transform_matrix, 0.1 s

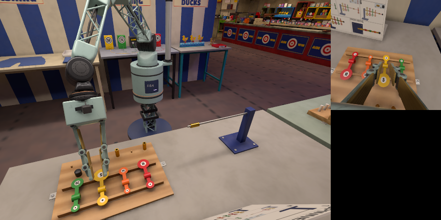R 1016 -458 80, 57 0 -82, -1 -100 0, 30. Camera 1449 -385 547, -80 31 -52, 36 93 1
matrix: 0.820 -0.005 0.572 1.016 -0.007 -1.000 0.001 -0.458 0.572 -0.004 -0.820 0.080; gripper: 0.030

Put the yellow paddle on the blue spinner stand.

matrix: 0.821 -0.007 0.571 1.016 -0.007 -1.000 -0.001 -0.457 0.571 -0.003 -0.821 0.070
